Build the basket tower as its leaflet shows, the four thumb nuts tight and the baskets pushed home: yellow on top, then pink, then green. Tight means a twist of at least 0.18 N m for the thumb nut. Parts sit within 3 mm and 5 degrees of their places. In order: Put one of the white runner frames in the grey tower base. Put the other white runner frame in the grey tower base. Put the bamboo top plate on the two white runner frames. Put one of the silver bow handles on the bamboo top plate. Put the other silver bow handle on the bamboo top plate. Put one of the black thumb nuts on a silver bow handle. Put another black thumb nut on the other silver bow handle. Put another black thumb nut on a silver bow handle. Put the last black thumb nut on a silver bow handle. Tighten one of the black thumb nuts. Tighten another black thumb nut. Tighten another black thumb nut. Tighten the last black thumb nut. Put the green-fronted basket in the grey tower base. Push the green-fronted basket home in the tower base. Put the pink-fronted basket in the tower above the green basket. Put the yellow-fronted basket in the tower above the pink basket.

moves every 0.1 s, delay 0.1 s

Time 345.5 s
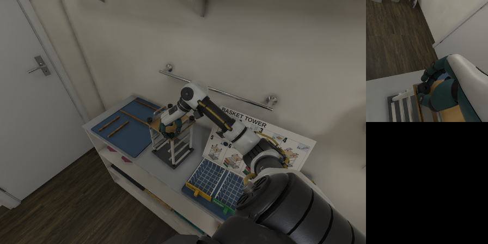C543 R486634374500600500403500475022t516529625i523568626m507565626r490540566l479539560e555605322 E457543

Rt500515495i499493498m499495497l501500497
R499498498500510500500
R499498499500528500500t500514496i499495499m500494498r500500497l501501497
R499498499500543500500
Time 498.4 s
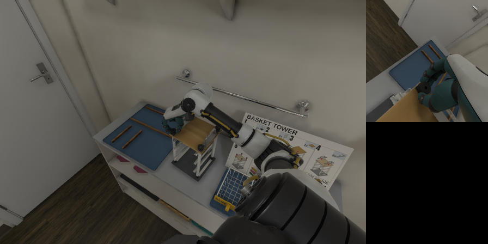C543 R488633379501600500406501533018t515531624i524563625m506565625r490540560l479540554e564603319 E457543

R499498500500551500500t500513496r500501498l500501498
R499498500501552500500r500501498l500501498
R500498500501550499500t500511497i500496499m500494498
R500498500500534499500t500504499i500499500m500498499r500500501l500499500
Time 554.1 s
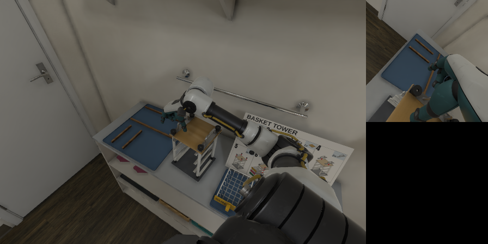C543 R488625378500600500412500547067t515491624i516604624m506543580r490540566l478539560e569599319 E457543

R499498499
R498497499t500509501i499491501m500500499
R497495500501502501500t500516501i499489501
R496491502502505501500t500515501i500487501
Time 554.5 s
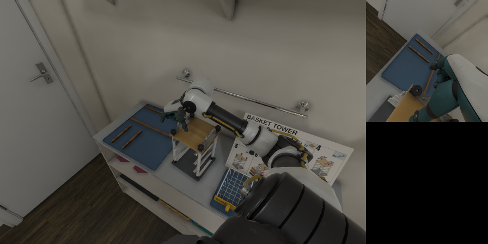C543 R488625378500600500412500547068t515490623i515603624m506544575r490540566l478539560e568599319 E457543

R494487502503508502500t500512500i500487500
R493484502504510502500t500513500i500487500
R494486500504509502500t500513500i500488500
R495490500503506501500t500506500i500494500
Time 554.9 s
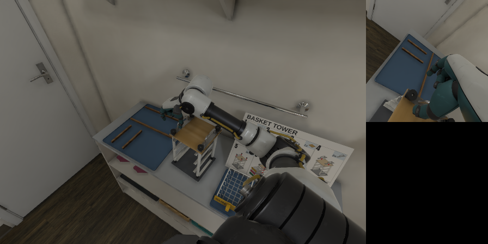C543 R486621380498600504417496555041t515508624i515585625m506544574r490540566l478539560e567600319 E457543

R497494499t500503500i500495500
R498497499500501500500t500498500i500499500
Rt500503500i500495500m500500499r500500499l501500499
Rt500499500i500499500m500500499r500501500l501500500
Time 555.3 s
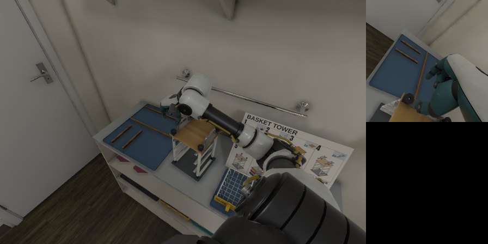C543 R485618380497600507420494560030t515515624i515578625m506543574r490540566l478539560e566602318 E457543

Rt500505500i500495500r500500499
Rt500501500i500501500m500500501r500500501
Ri500501500m500500501
R498499499
hold
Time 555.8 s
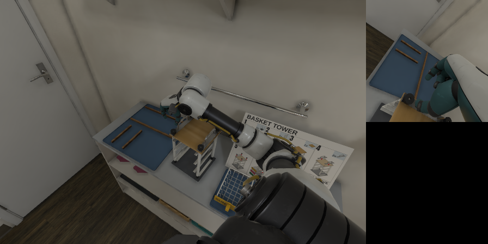C543 R485618380497600506420494560027t515517624i515576625m506543574r490540566l479539560e565602318 E457543

hold
hold
B499501499
B493505495
B483512488
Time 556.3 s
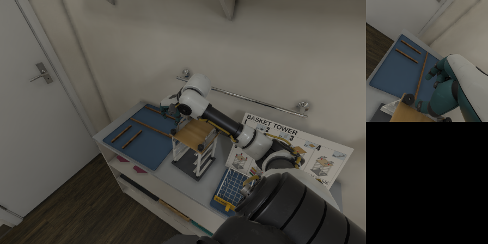C543 R485619380497600506420494560028t515517624i515577625m506543574r490540566l479539560e565602318 E457543

B474519481
R501495492 B466525475
B459530470
B455533467
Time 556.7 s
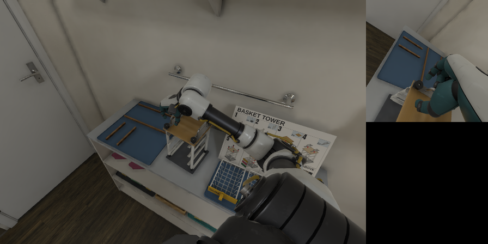C543 R485619378497600506420494560028t515517624i515577625m506543574r490540566l479539560e566602316 E457543

B453534466
B453535466
B455534467
B459531469
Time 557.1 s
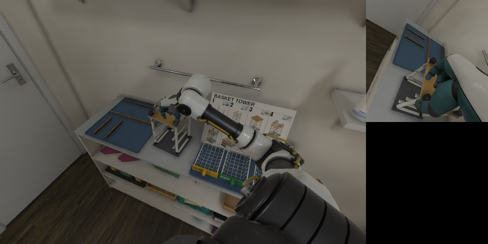C543 R484618380497600506420494560028t515517624i515577625m506543574r490540566l479539560e564603319 E457543

B464526473
B472520480
B481514487
B491507493
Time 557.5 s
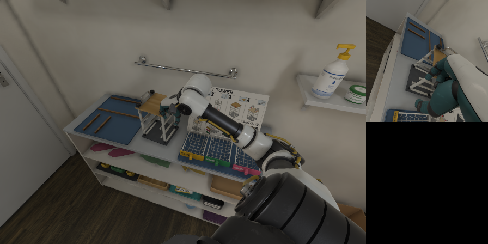C543 R485618381497600507420493560028t515517624i515577625m506543574r490540566l479539560e564603321 E457543

hold
hold
hold
hold
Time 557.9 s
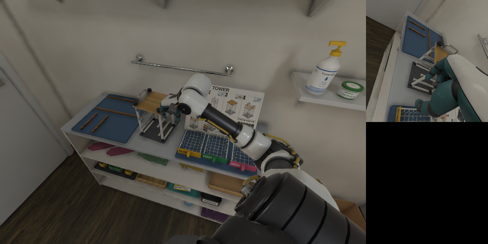C543 R485619381497600506420494560028t515517624i515577625m506543574r490540566l479539560e565603318 E457543

hold
hold
hold
hold
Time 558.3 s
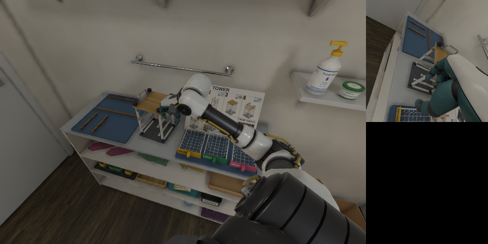C543 R485618380497600507420494560028t515517624i515577625m506543574r490540566l479539560e565603318 E457543

R501503501500503500500
R504509501500506500500
R509517501501511500500
R515525502501515500500
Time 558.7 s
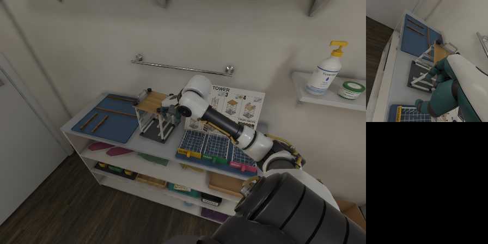C543 R486620380497600507423494563028t515517624i515577625m506543574r490540566l479539560e566603317 E457543

R521532503501520500500
R525536504501523500500
R527537503503524500500
R529536502504524500500
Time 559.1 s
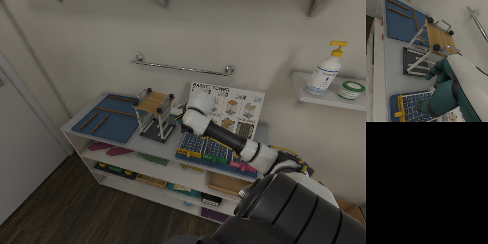C543 R494633382499600508442493581028t515517624i515577625m506543574r490540566l479539560e570607310 E457543

R531535500504524501500
R532534499505524501500
R534533498506523501500
R534531497506522501500
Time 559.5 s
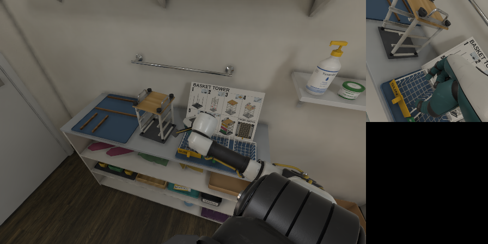C543 R507648383501599514472487595028t515517624i515577625m506543574r490540566l479539560e573613299 E457543

R535530496507521501500
R535530494507520501500
R535530492508519501500
R534529491508518500500
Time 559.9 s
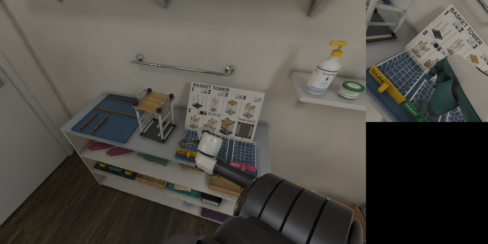C543 R522661382504598522502478598028t515517624i515577625m506543574r490540566l479539560e575617288 E457543

R530526490507515500500
R526522491506513501500
R519515493505509501500
R511509496504505500500
